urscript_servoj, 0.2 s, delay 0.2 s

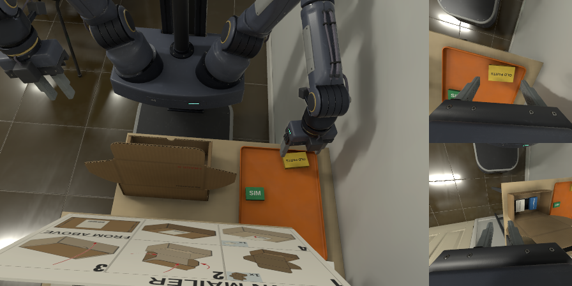R joints -11 14 2 66 -8 99 11, 451 -202 284, 5 23 -97, -1 97 23, 31. L joints 4 14 -12 94 -18 67 0, 429 367 72, 0 0 -100, -17 99 0, 86. Torso joints 362. Base. Camera 896 110 890, -50 3 -87, -5 100 6
servoj([-0.1972, 0.2394, 0.0328, 1.1548, -0.1397, 1.7242, 0.1960]) # right
rq_move(184) # right
servoj([0.0782, 0.2516, -0.2065, 1.6449, -0.3101, 1.1691, 0.0055]) # left
rq_move(56) # left
set_torso([0.362])
set_base([0.000, 0.000, 0.0000])

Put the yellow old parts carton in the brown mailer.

servoj([-0.1971, 0.2400, 0.0327, 1.1540, -0.1397, 1.7248, 0.1960]) # right
servoj([0.0831, 0.2630, -0.2083, 1.6624, -0.3106, 1.1396, 0.0077]) # left
